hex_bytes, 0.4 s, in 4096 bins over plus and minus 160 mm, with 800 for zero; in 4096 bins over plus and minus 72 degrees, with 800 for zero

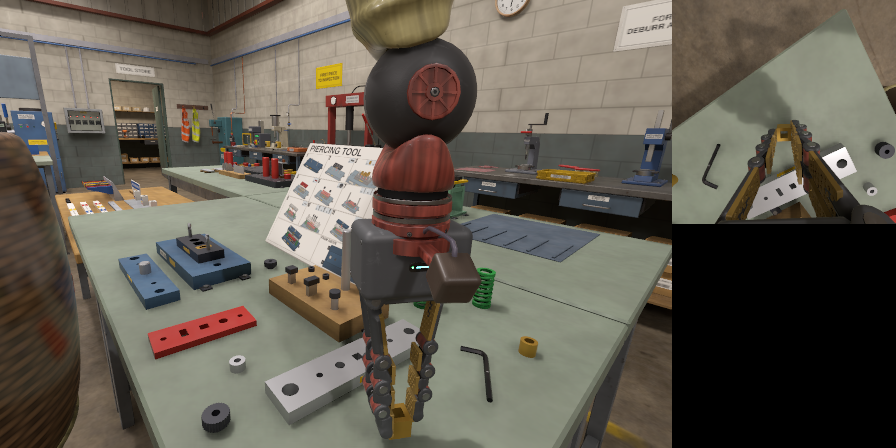R 66 251 272, 1 100 0, -98 1 -18, 22. Base. Camera 1178, 1 26 96, 100 -2 0

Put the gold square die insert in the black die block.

5089A56528298037A6EB6800800800
